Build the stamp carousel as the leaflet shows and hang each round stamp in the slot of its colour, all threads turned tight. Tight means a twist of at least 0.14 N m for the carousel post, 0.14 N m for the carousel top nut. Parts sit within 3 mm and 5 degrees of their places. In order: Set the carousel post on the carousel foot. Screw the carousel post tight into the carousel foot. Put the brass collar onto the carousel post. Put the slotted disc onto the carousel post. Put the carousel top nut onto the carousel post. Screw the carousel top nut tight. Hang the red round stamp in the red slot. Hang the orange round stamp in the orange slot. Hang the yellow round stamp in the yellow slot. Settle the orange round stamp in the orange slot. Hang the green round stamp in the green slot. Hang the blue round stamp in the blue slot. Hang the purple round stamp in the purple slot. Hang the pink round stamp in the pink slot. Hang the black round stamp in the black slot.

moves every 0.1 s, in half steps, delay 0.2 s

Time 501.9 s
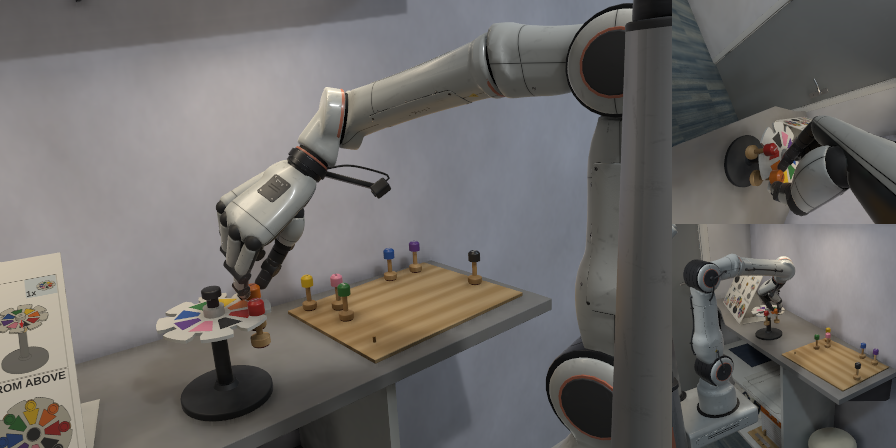C515 R461575453466589532432500427008t520546676i523585678m510565589r485561580l469559572e575503391

R508498473501540503500
R506498472501542503500
R504498471502542501500
R500498474502538501500
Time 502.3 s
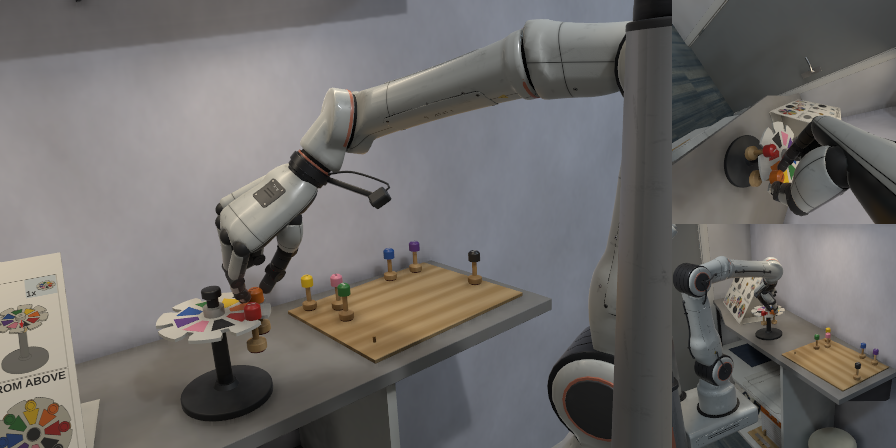C515 R463575448477589541413501450008t520546676i523585678m510565589r485561580l469559572e585504383

R499498478501536503500
R498498480501534503500
R497498481501530503500
R496498485501524503500t503515496i501487496
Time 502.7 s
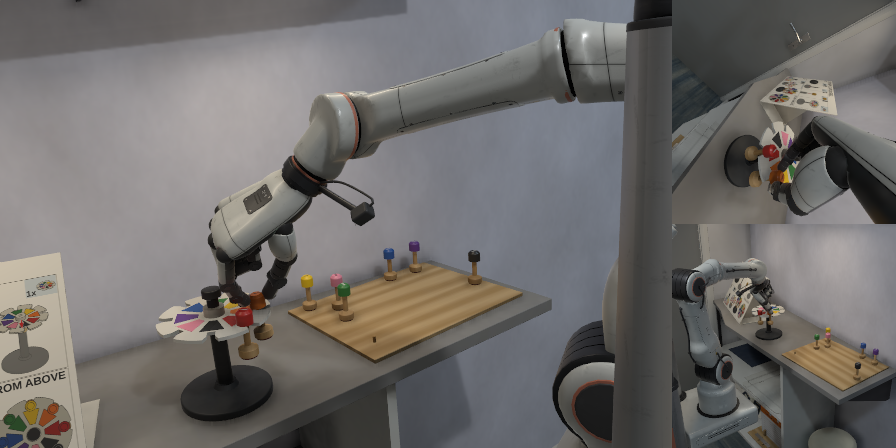C515 R463576444488588545404501473008t520546676i523585678m510565589r485561580l469559572e593506382

R496500489502518501500
R499502493502510501500
R501504498500504500500
R502506501t503509498i501492498
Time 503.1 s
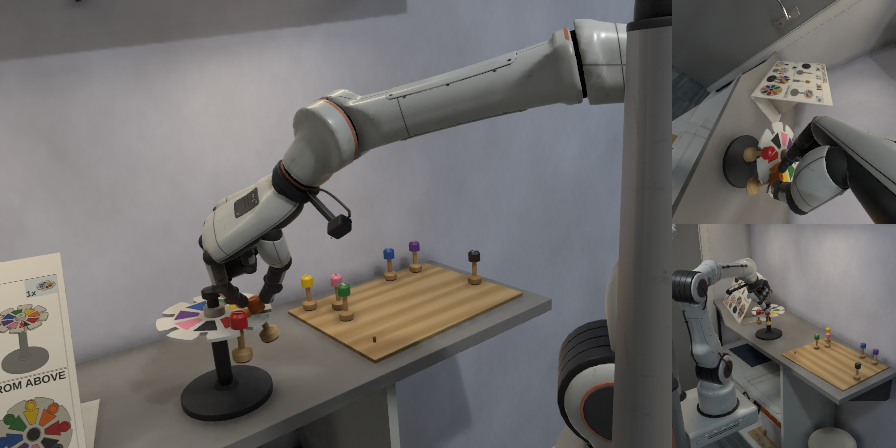C515 R463575442494588547401500487004t521548676i523583677m510564589r485561580l469559572e595506384

Rt502504499i500497499m500499503r500500502l501499502
Rm500498505r500499504l501498503
Rt502503499i500498499m500500503r500499502l501499502
Rt500501500i500499500m500501498r500500499l500501499
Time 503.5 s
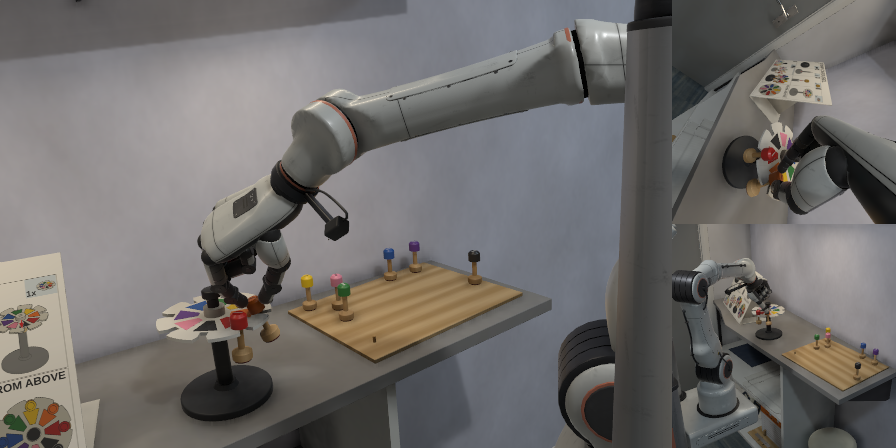C515 R463575442494588547401500487005t521547676i522583677m510563593r486560583l469558575e595506384

R502506501498498499500t499500500i500500501m500500497l500501498
R504506502498496499500t500499500i500501500m500500497r500501497l500501498
R504504502500496500500t501499500i500502500m500501499
R503502503500496500500t501499499i500502499m500501499
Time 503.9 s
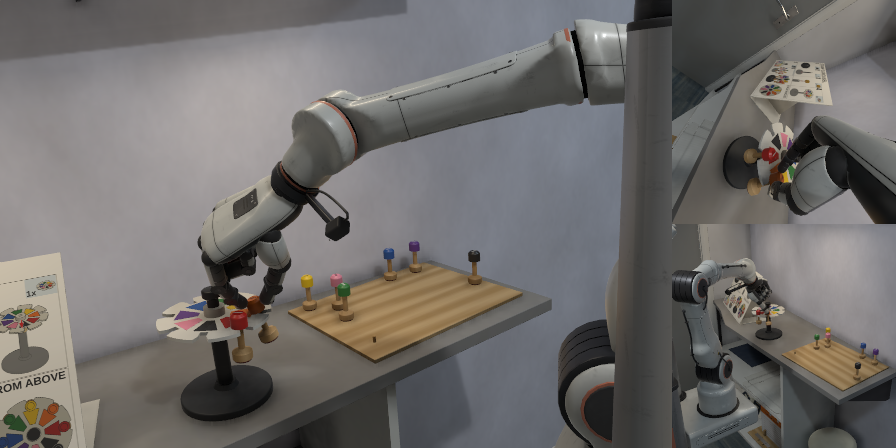C515 R463576442493588546401500485008t520544676i522584678m510564589r486560580l469559573e595506384

R501496503500496500500t501495500i499508500m500500503r500499502l501499502
R502482505t501493500i499509500m500496506r500496505l501497504
R505470513500498500500m499499505r500498509l501497508
R509472534500494500500t500498500m499499509r500499506l500499505
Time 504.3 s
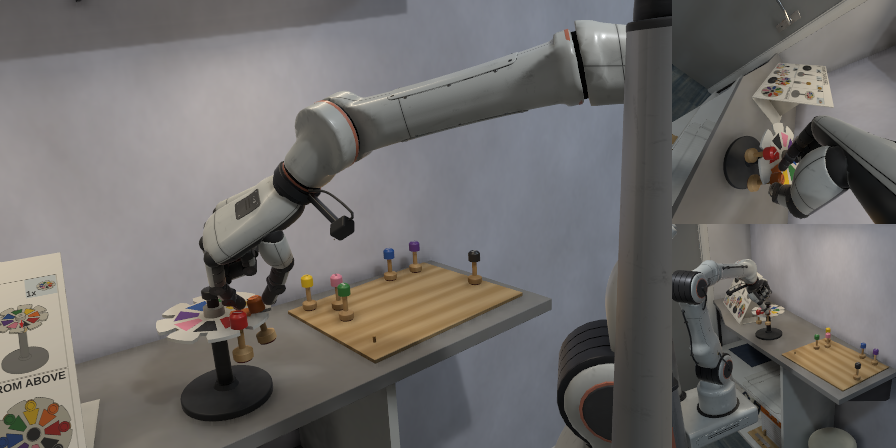C515 R463575442492588546401500483016t521540676i522591677m510563592r486559582l469558574e595506384

R515484557500490500500r500500503l501499504
R519502581500488500500m500501506r500500503l501500502
R524512596500486500500m500500503l501500502
R525520603502484501500m500500503r500500503l500500503
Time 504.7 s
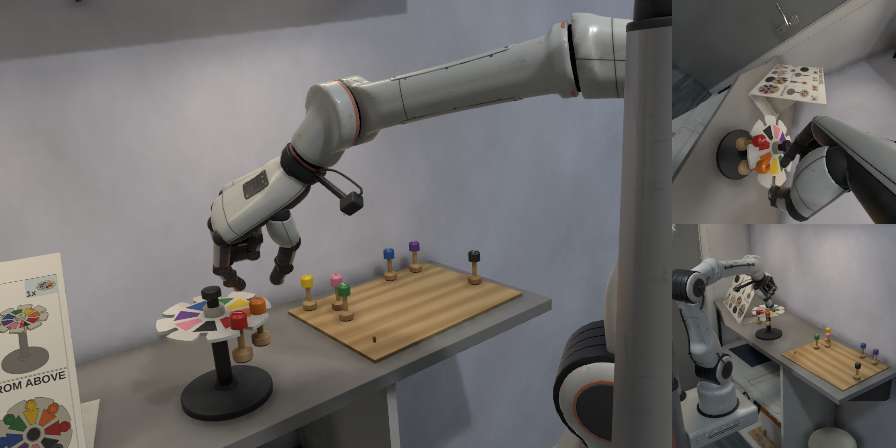C515 R465571454489588546403499477019t521538676i522595678m509562601r486557589l469556581e590505381

R524520604503484499500m500500503r500500503
R524520604503484499500m500500503r500500503l500500502
R525522603503486499500l501500501
R526522601503486499500l501500501
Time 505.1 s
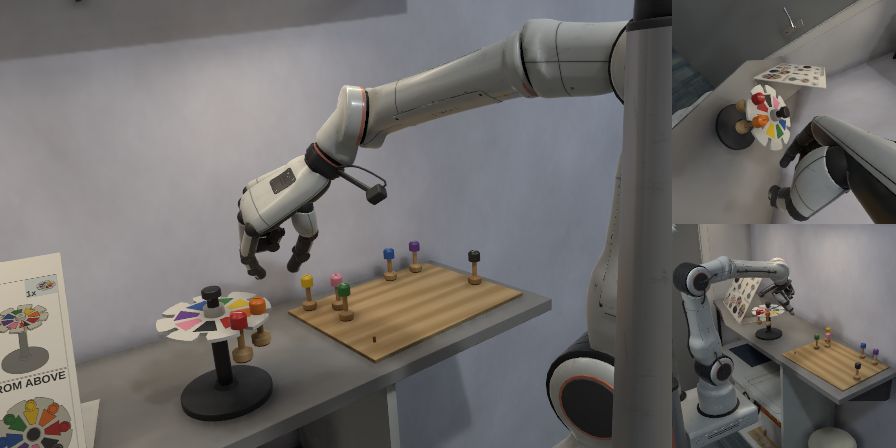C515 R470575476482588544407499464019t521538676i522595678m509562604r486557593l469556584e577503387

R526520605503484499500
R525520603502484501500
R523522597502486501500
R520522583503490499500
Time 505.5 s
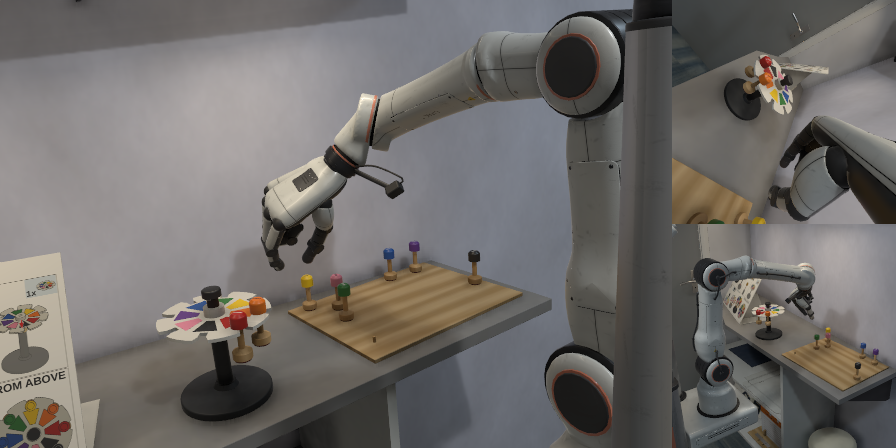C515 R475580499477587542412499453019t521538676i522595678m509561605r486558594l470556585e567503403

R517522566504492500500
R511520540503494499500
R506518520
hold
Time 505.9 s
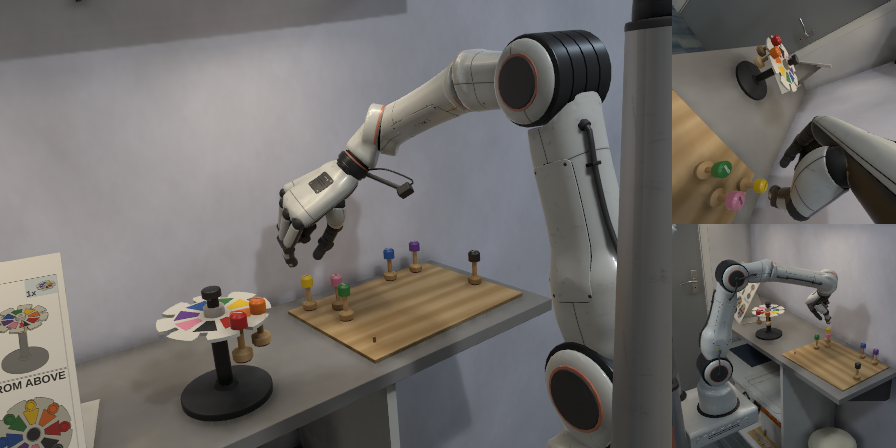C515 R478585514473587541415499447019t521538676i522595678m509561605r486558594l470556585e562507417

R503500499502500501500
hold
hold
hold
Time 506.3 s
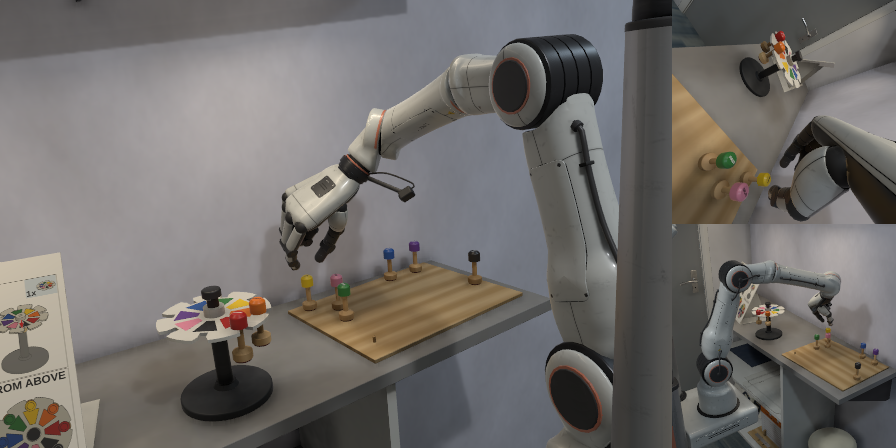C515 R478586515473587542416500446019t521538676i522595678m509561605r486558594l470556585e561507418

hold
R501498498
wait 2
R498508504
R496520509
R495532511
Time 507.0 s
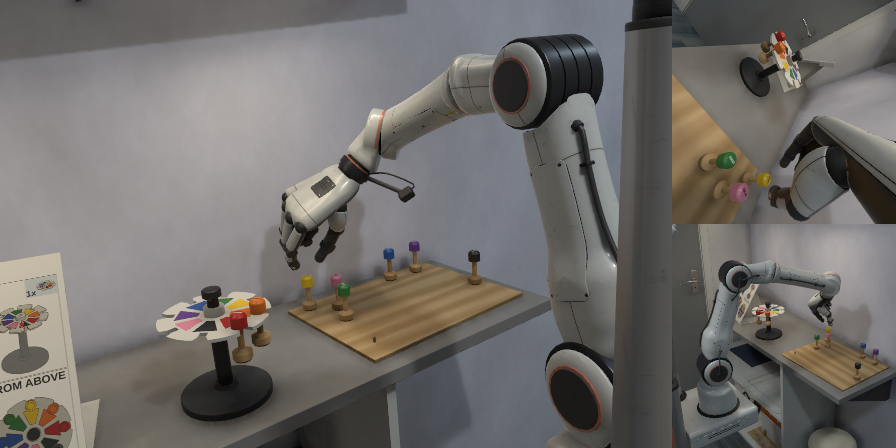C515 R478587515473587542416500446019t521538676i522595678m509561605r486558594l470556585e561507418

R498536510
R500532504
R502520501
R501508498
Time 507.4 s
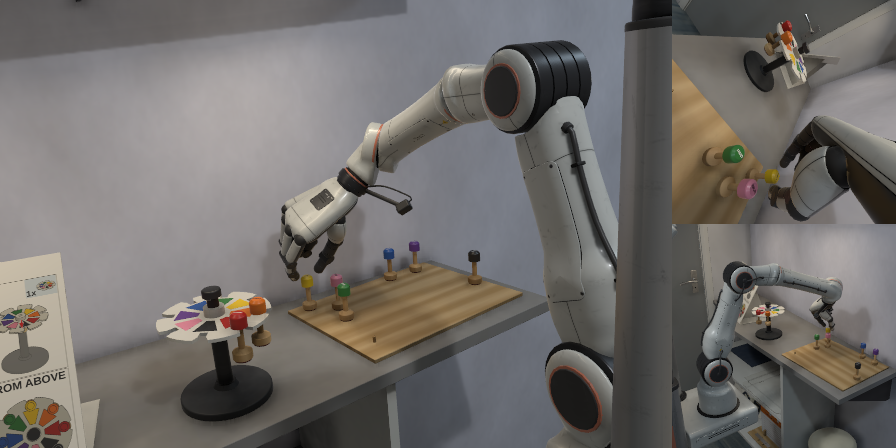C515 R477594517473587541416500446019t521538676i522595678m509561605r486558594l470556585e560508422

hold
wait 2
Rt500504500i500497500
hold
Rt500504500i500497500
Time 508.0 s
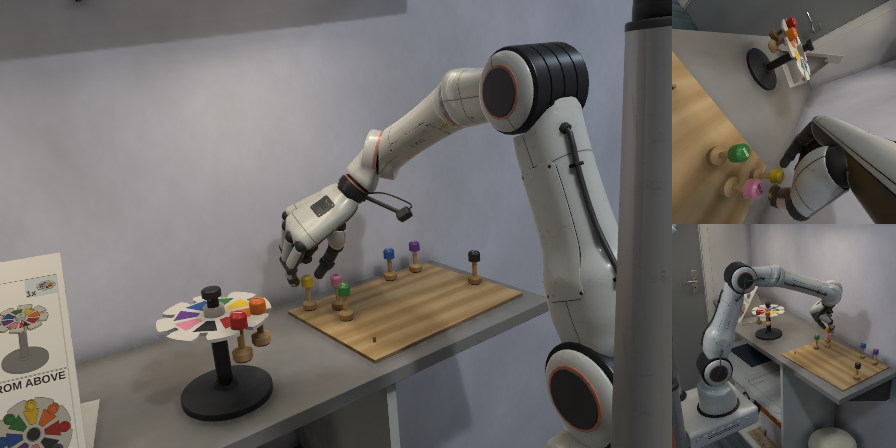C515 R477596517473587542416500446019t521538676i522595678m509561605r486558594l470556585e559508422

Rt500503500i500497500
Rt500503500i500497500
R503498499t500503500i500496500
Rt500503500i500496500
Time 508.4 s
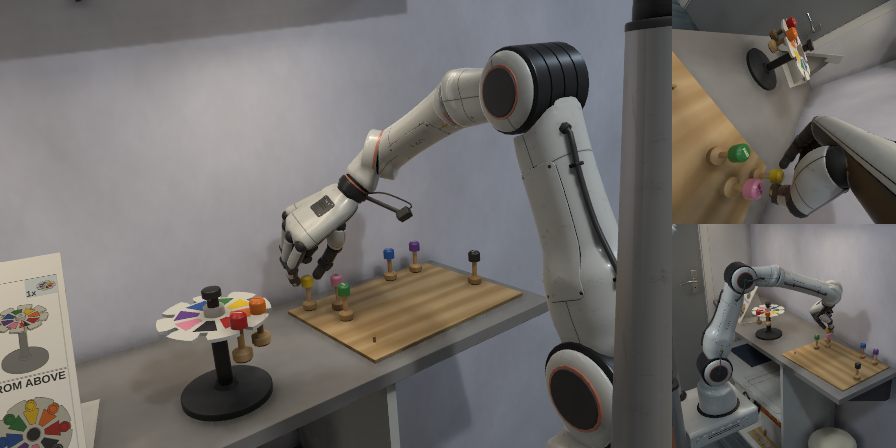C515 R477596517473587542416500446011t522544676i522591678m509561605r486558594l470556585e559508422

Rt500503500i500496500
Rt500499500i499500500
Rt500504499i500495499m500500499r500500499l500500499
Rt501510497i502490497m500500496r500500496l500500496
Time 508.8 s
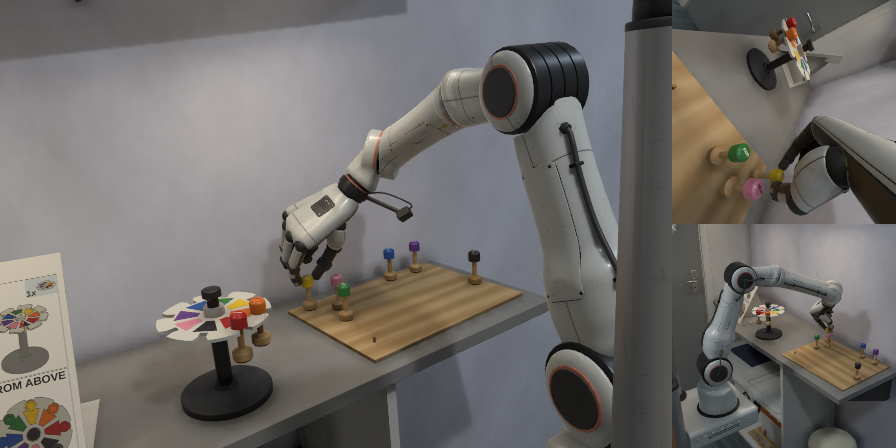C515 R477596517473587542416500446008t522546677i522588678m509562605r486558594l470556585e559508422

Rt501514496i502486496m500499495l501500496
R502490496m500500495r500500496l501501496
R501476494500498500500t501514496i502487496m500500495r500500496l501501496
R499464478500494500500m500500495r500500496
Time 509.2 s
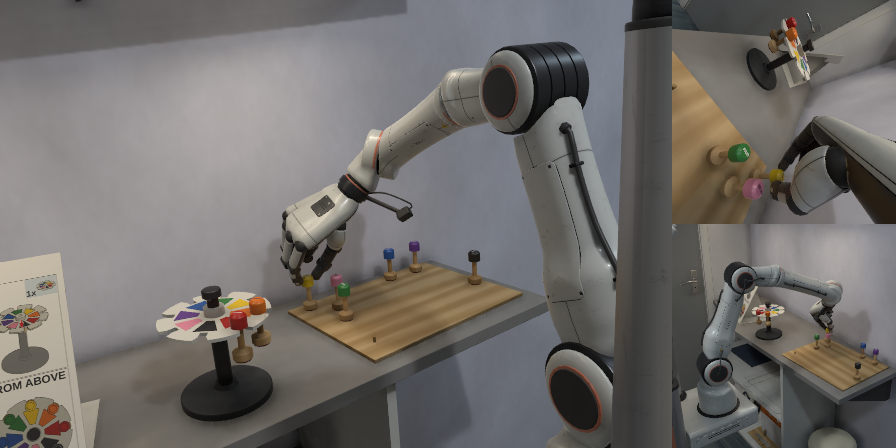C515 R477595517473587542416500446006t522547676i522586678m509561600r486557590l470556580e560508422

R498464455500488500500m500500496r500501496l500501497
R495464432498484499500m500500496r500501496l500501497
R494466419499478497500m500500496r500501496l500501497
R492468409499476497500m500500496r499501496l500501497
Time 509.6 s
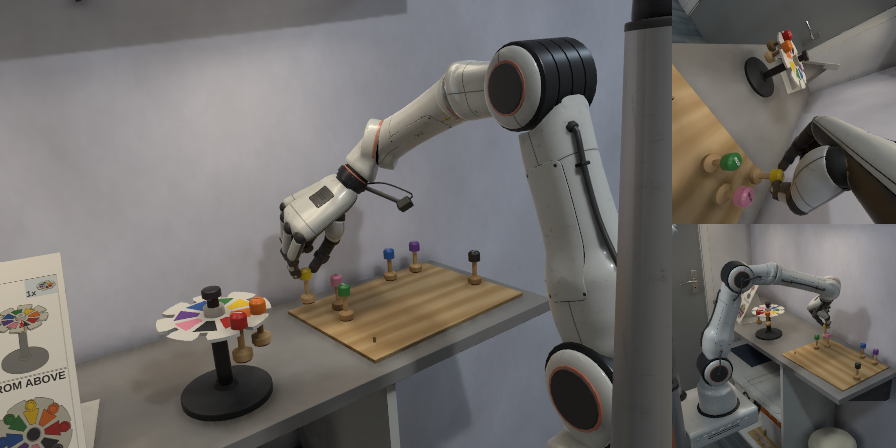C515 R476589510471587540419500441006t522547676i522586678m510562595r486558585l470557577e561506416

R493468407496474498500m500501496
R493468407496474498500r499502498l500501498
R491470406496474498500m499502498r500502498
R489472410495476498500
